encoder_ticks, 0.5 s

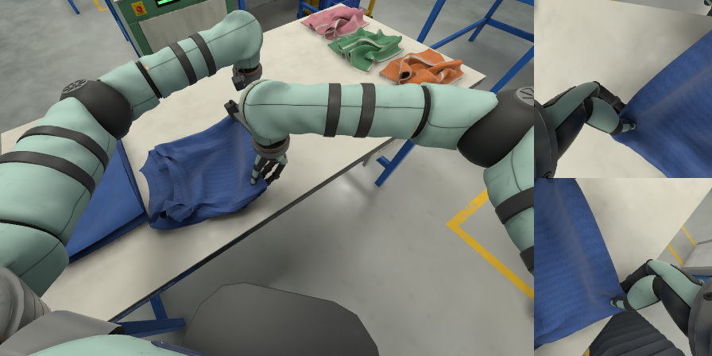R joints 95 21 -77 94 118 -106 173, 401 96 879, -40 42 -81, 55 -60 -58, 4, tips 12 25 105, 17 42 105, 3 43 106. L joints 81 40 -59 70 114 -113 17, 576 176 878, -26 53 -81, -36 73 58, 4, tips 12 -24 105, 18 -40 105, 2 -40 106. Torso joints 199. Base. Head 11 49. Camera 162 16 1303, 50 13 -86, 20 -98 -4
3133,2285,1174,3120,3392,842,4020,4,12,25,105,17,42,105,3,43,106,2970,2507,1381,2842,3350,768,2237,4,12,-24,105,18,-40,105,2,-40,106,199,0,0,2048,2179,2602

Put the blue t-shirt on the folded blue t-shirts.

3245,2260,1143,3090,3452,839,3998,0,15,53,94,16,26,97,4,34,102,2970,2585,1424,2897,3391,774,2232,0,15,-51,95,16,-26,98,5,-30,101,199,0,0,2048,2179,2602
